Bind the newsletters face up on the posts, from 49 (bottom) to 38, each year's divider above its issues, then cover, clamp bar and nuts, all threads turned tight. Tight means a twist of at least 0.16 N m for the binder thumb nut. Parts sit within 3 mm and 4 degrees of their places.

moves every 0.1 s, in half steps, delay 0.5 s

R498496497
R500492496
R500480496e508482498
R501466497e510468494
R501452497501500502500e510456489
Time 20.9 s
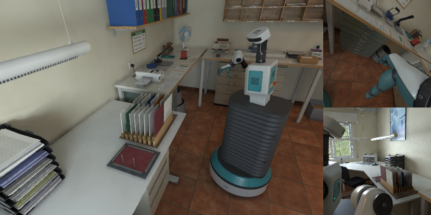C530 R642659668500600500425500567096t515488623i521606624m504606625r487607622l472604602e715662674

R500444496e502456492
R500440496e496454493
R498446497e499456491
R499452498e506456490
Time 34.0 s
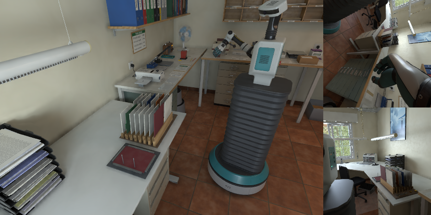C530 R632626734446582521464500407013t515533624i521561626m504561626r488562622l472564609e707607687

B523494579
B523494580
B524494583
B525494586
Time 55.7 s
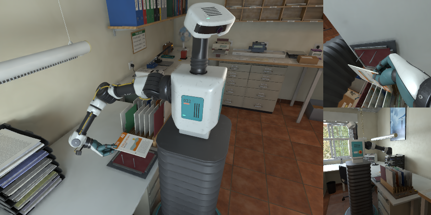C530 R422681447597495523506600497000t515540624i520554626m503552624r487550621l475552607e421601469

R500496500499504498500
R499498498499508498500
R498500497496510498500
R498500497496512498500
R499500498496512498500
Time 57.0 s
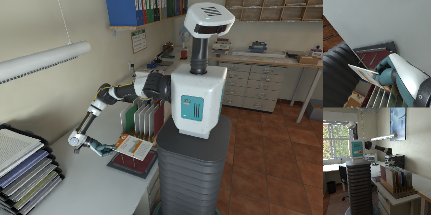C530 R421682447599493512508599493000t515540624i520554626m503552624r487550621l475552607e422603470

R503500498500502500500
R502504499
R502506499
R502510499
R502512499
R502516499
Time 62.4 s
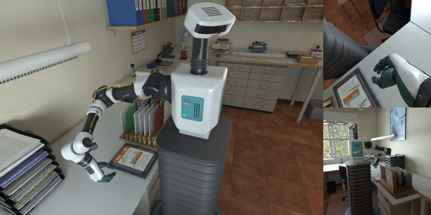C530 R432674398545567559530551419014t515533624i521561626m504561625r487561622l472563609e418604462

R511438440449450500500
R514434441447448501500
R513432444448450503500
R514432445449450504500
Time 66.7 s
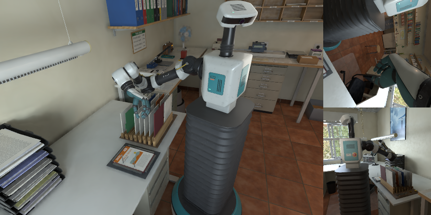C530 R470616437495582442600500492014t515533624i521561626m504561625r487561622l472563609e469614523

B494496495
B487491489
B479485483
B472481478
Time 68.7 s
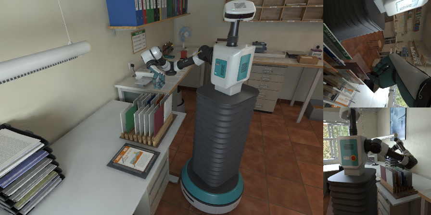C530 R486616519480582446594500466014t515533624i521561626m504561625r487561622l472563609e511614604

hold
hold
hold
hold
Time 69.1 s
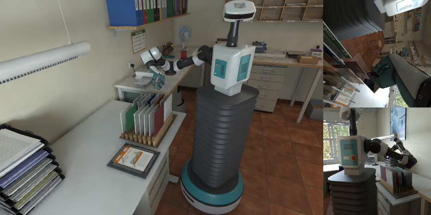C530 R485617518481582446594500466014t515533624i521561626m504561625r487561622l472563609e511614604

R502506499
R501520497499498498500
R501540497
R500556496500496496500
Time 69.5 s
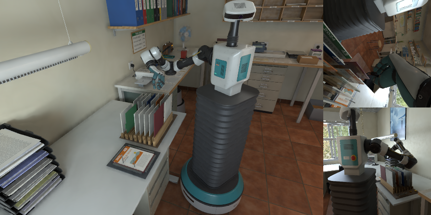C530 R485617518480582446594500466014t515533624i521561626m504561625r487561622l472563609e511614604

R498572497499496494500
R500582496498494492500
R501580497
R501572497500496496500
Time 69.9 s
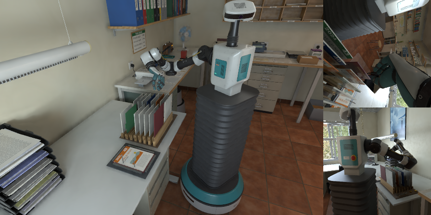C530 R485619518481582445594499467014t515533624i521561626m504561625r487561622l472563609e511615605

R500560500
R500550500
R500538500500500500500
R500530500
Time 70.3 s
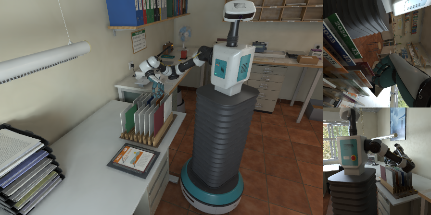C530 R485634517487582444595494470014t515533624i521561626m504561625r487561622l472563609e515622603

R498522501
R498516501
R499510498
R501506497
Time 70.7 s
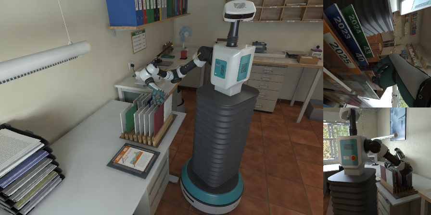C530 R485646518489582443595493471014t515533624i521561626m504561625r487561622l472563609e520629600

R501502497
Rm500502500
hold
R503500498
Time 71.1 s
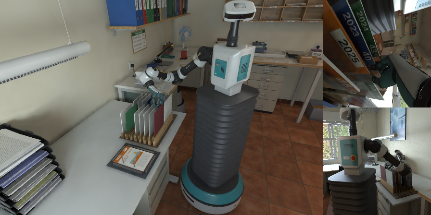C530 R484651518489582443595492471013t515533624i521561626m504560625r487561622l472563609e522632599

hold
Rt500505500i500495500m500496501r500495500l500495500
hold
Ri500494500m500495500r500495500l500495500
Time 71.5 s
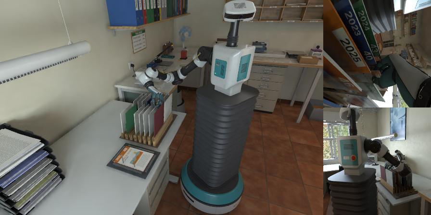C530 R483652518490582443595492471013t515533624i521561626m504560625r487561622l472563609e522632598

Rt500504500i500494500m500494500r500495500l500495500
Rt500504500i500494500m500494500r500495500l500495500
Rt500501500i500497500m500499500r500493500l500494500
Rt501514495i499493497m500498498
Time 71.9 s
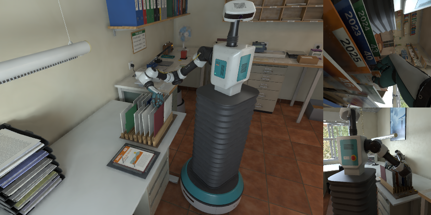C530 R484652518490582443595492471009t515535624i521559626m504559626r487559622l472561609e522632598

Rt503528487i498487493m501495496r501496498
Rt505536480i498483491m501492495r502494497
Rt505534481r502493497
R503492498t505533482i498481491m500490495r501493497l500498500
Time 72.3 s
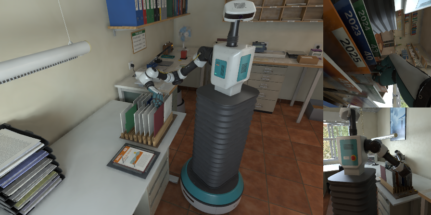C530 R484652518489582443595493471001t515537625i521553626m504553626r487553622l472555609e522632598

R503488498
R502474499501498502500
R502456499500498504500m501491496r501493497
R503434498501496509500
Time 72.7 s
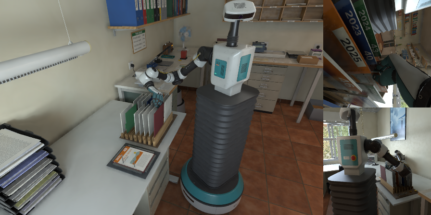C530 R484652518489582443595493471000t515540624i523553625m505553625r487553623l472551609e522632598

R505414497498494513500
R503396498497492515500
R503384498493494516500
R505376497488494514500t502533482i495480490m501490494
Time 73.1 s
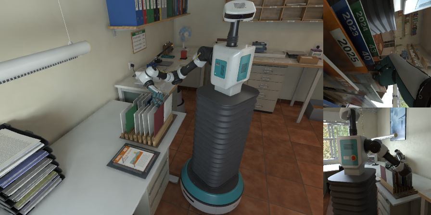C530 R484649518489582443596494472000t516540624i524552625m503552625r487552622l472549609e521632598

R508368498484496512500
R509366499481498511500
R511368498480498509500
R514380496481500504500
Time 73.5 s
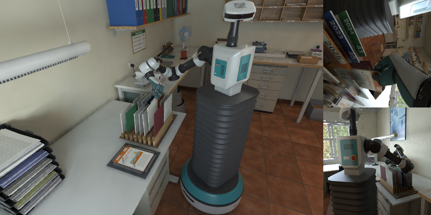C530 R484632518484580442597502476000t517540624i524553626m504553626r487548621l472549609e516624601

R520398495486502496500
R528424493495508487500
R539450491503512473500
R547476489510518462500
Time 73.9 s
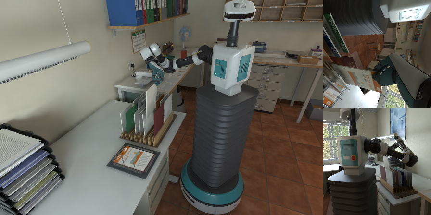C530 R485606518479572434597508477000t517540624i523553626m505553625r487548621l472549609e509610606

R556498488516522453500
R557516490521524448500
R558528492521524446500
R552530493519522449500
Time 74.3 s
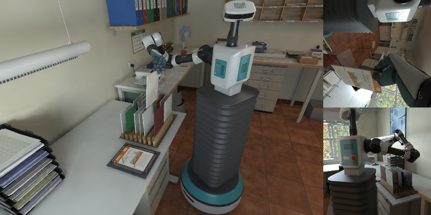C530 R489588517479568430596502474000t517540623i523553626m505553625r487548621l472549609e506600608

R547528493519520457500
R536522495515516466500t501533483i496479490r501498499
R526514494511512475500
R516508495508508486500
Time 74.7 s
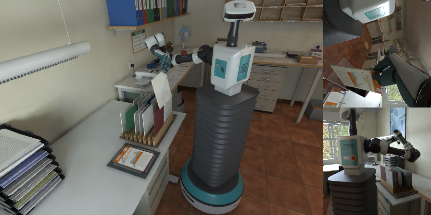C530 R500589515494580440588476458000t517540623i523553626m505553625r487548621l472549609e507600609

Rt500532483i496477488r500499500
hold
hold
Rt501531483i497477489m500488493r501497499
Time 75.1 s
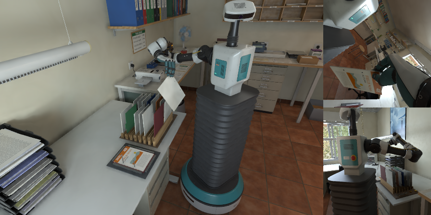C530 R508595515510586450572459444000t517541623i523554626m505553626r488548621l472549609e511598615

hold
Rl499506500
Rt500531483r500498499
Rl500505500
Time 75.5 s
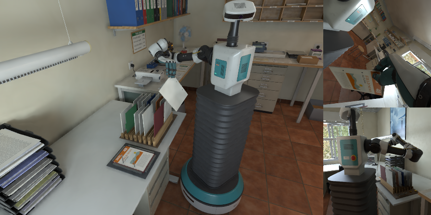C530 R510596515512587452569458441000t517541623i522554626m505553626r487548621l472549609e512597616

Rr500499499l503500498
Rl503498498
Rr501499500
hold
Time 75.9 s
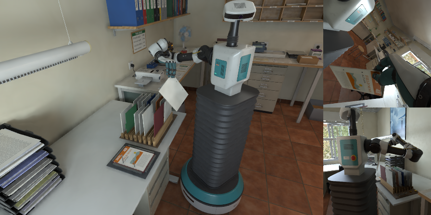C530 R510596515512587452569458441000t517541623i522554626m507553626r488547621l472552609e512597616

hold
hold
hold
B502502502
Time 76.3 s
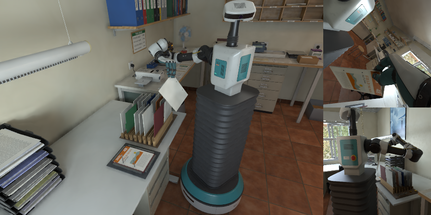C530 R510596515512587452569458441000t517541623i522554626m507553626r487548621l474553607e512597616

B509506506
B519513513
B529520520
B536526525
B542530529
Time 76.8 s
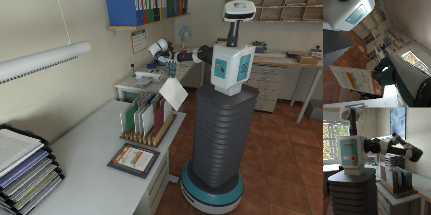C530 R510596515512587452569458441000t517541623i522554626m507553626r488548621l474553607e512597616

B545532532
B546533533
B545533532
B542530530
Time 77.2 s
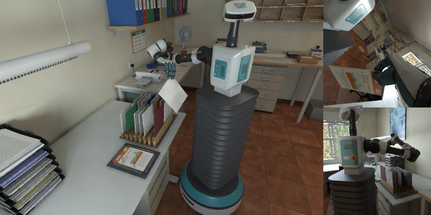C530 R508596506514587452571458444000t517541623i522554626m507553626r488548621l474553607e505599604

B536525526
B528519520
B518513512
B508506506
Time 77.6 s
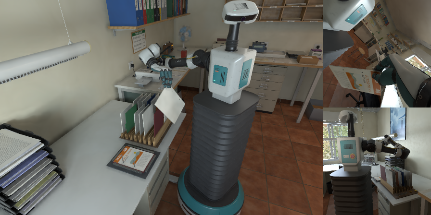C530 R502596474518587454576458450000t517541623i522554626m507553626r488548621l474553607e492597575

B504501503
B506499504
R499498498499500498500 B513499507
B519498510
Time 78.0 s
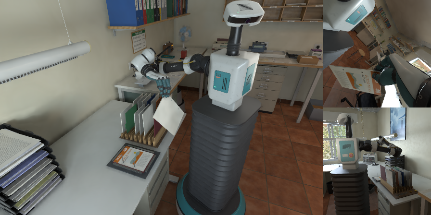C530 R500597448522587456579458456000t517541623i522554626m507553626r488548621l474553607e482597550

B525498513
B530498516
B535498519
B539498522
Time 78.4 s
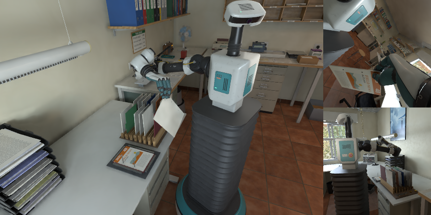C530 R500596446522587455580458458000t517541623i522554626m507553626r488548621l474553607e480596545

B543498524
B546498526
B549498527
R500498493 B551498528
